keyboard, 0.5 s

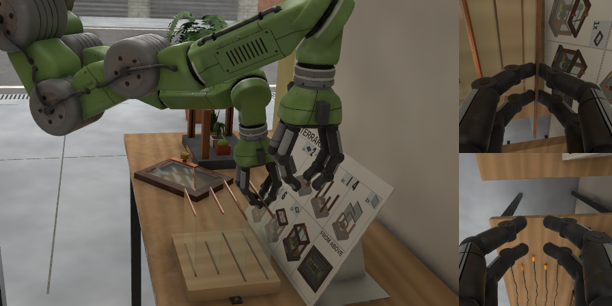R 135 321 751, 0 100 0, 97 0 24, 17, tips 19 -17 147, 18 17 147, -18 17 147, -18 -17 146. L 97 500 1036, 17 99 5, 95 -17 25, 0, tips 18 7 146, 18 -6 146, -18 -6 146, -18 7 147. Base. Camera 672, 2 36 93, 100 -6 0

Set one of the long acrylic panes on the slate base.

L> a2 r50 w30 thumb 0 -4 -4 index 0 5 -5 middle 0 4 -4 ring 0 -4 -6
